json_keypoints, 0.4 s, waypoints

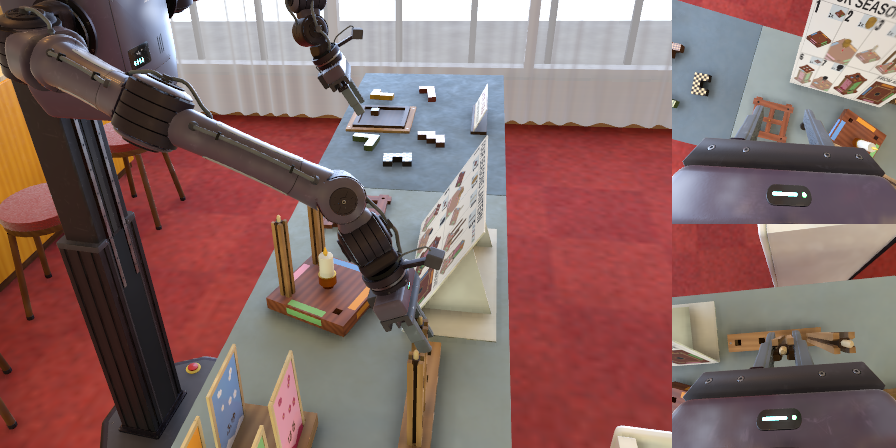R 727 -300 992, 44 2 -90, 5 -100 0, 23. L 474 322 1134, 48 12 -87, 24 -97 0, 58. Base. Camera 828 -1044 1694, -25 80 -54, 96 27 -6
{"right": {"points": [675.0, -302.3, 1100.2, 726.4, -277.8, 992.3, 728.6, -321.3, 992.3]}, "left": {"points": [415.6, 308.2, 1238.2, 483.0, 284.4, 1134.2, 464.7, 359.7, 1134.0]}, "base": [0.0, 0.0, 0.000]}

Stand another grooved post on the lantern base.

{"right": {"points": [665.7, -281.4, 1151.0, 718.1, -270.8, 1043.1, 718.3, -291.1, 1043.1]}, "left": {"points": [415.1, 307.9, 1238.4, 482.5, 284.1, 1134.5, 464.2, 359.5, 1134.3]}}
